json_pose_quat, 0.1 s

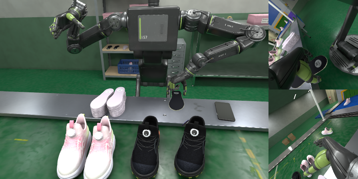R 394 -346 396, 72 56 -41, 60 -80 -5, 96, tips 15 -12 123, 21 106 124, 4 106 125, -13 107 122, -28 104 102. L 215 145 8, 10 0 -99, 3 100 0, 52, tips 15 -1 124, 15 -92 125, 6 -44 73, -10 -40 65, -22 -39 59. Camera 1147 40 513, -88 -13 -46, -13 99 -3
{"right": {"position": [0.394, -0.346, 0.396], "rotation": [0.190, -0.799, -0.252, -0.511], "gripper": 0.096, "thumb": [0.015, -0.012, 0.123], "index": [0.021, 0.106, 0.124], "middle": [0.004, 0.106, 0.125], "ring": [-0.013, 0.107, 0.122], "little": [-0.028, 0.104, 0.102]}, "left": {"position": [0.215, 0.145, 0.008], "rotation": [0.052, 0.015, 0.999, -0.002], "gripper": 0.052, "thumb": [0.015, -0.001, 0.124], "index": [0.015, -0.092, 0.125], "middle": [0.006, -0.044, 0.073], "ring": [-0.010, -0.040, 0.065], "little": [-0.022, -0.039, 0.059]}}

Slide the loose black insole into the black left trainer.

{"right": {"position": [0.394, -0.346, 0.395]}, "left": {"position": [0.220, 0.145, 0.007], "rotation": [0.053, 0.017, 0.998, -0.002], "gripper": 0.055, "thumb": [0.015, 0.001, 0.124], "index": [0.015, -0.094, 0.125], "middle": [0.006, -0.044, 0.074], "ring": [-0.010, -0.040, 0.066]}}
